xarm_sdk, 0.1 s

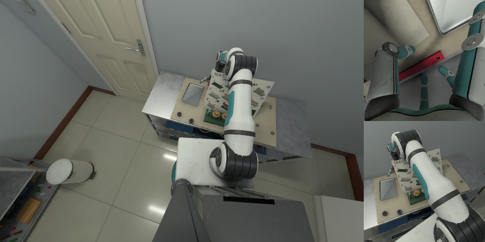R 747 -44 89, 0 1 -100, 98 -19 0, 72, tips 0 -44 147, 112 -37 130, 26 35 147, -26 35 147, -111 -36 131. Base. Camera 3 190 919, 40 2 -92, 6 -100 0
arm.set_servo_cartesian([747.3, -43.6, 88.5, -179.9, -0.3, 78.9])
arm.set_gripper_position(385)
arm.move_thumb(0.0, -44.3, 146.6)
arm.move_index(112.4, -36.7, 129.5)
arm.move_middle(25.6, 35.4, 147.0)
arm.move_ring(-25.6, 35.2, 146.6)
arm.move_little(-111.2, -36.0, 130.8)
base.move(0.0, 0.0, 0.0)

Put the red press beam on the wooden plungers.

arm.set_servo_cartesian([739.1, -94.8, 82.0, -180.0, 0.1, 77.8])
arm.set_gripper_position(388)
arm.move_index(112.4, -36.6, 129.8)
arm.move_middle(25.8, 35.8, 147.1)
arm.move_ring(-25.9, 35.1, 146.7)
arm.move_little(-113.7, -36.7, 128.2)
